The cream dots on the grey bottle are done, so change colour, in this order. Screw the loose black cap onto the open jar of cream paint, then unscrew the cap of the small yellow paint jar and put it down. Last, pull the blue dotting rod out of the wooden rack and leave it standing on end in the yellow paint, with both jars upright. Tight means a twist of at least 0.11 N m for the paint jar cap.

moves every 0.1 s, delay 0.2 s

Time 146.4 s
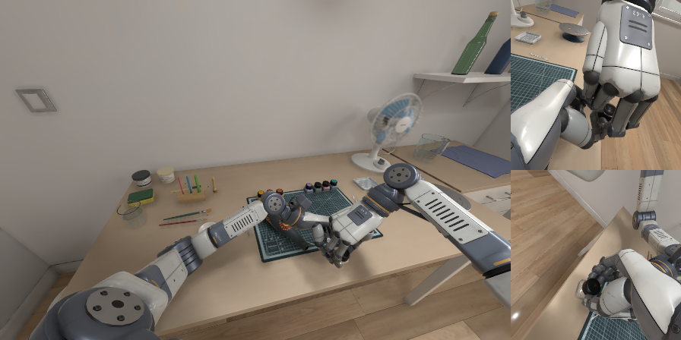C534 R557606310500600501407500464025t516527624i525568625m506566626r490543556l478542551e587563258 L556612312542563435416500446017t513476624i515433626m506455563r489457555l478458550e456601303

hold
hold
hold
hold
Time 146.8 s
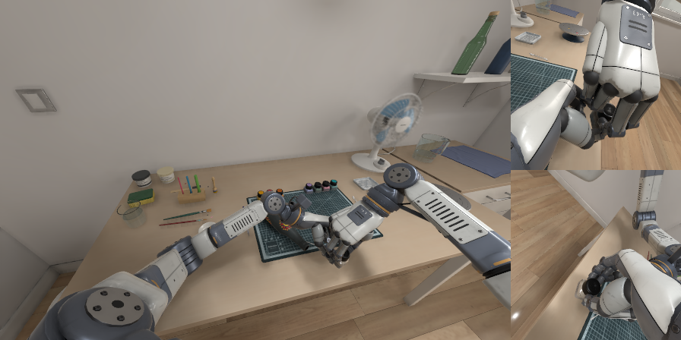C534 R557606310500600501407500464025t516527624i525568625m506566626r490543556l478542551e587563258 L556612313542563435416500446017t513476624i515433626m506455563r489457555l478458550e456601303

hold
hold
hold
hold
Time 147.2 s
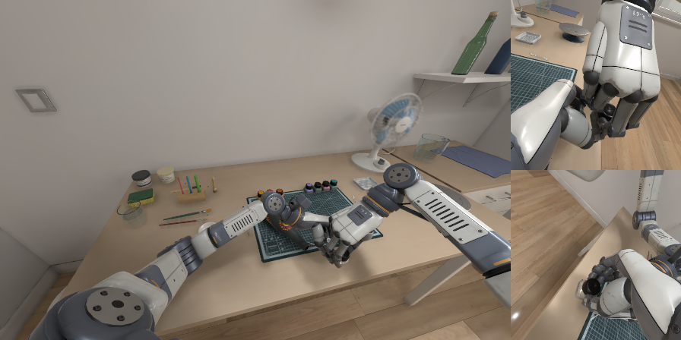C534 R557606310500600501407500464025t516527624i525568625m506566626r490543556l478542551e587563258 L556612313542563435416500446017t513476624i515433626m506455563r489457555l478458550e456601303

hold
hold
hold
hold
